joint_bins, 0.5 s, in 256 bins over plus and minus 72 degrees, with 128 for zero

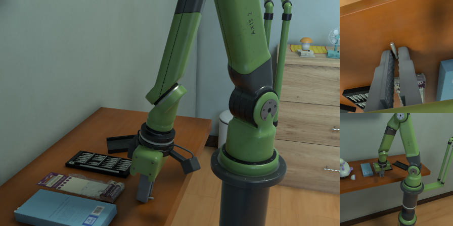R joints -50 14 147 -45 17 85, 192 171 -2, 22 0 -98, 0 100 0, 9. Camera -24 702 431, 26 -88 -39, -96 -28 -1

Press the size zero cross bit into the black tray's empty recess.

128 128 128 129 129 126 1
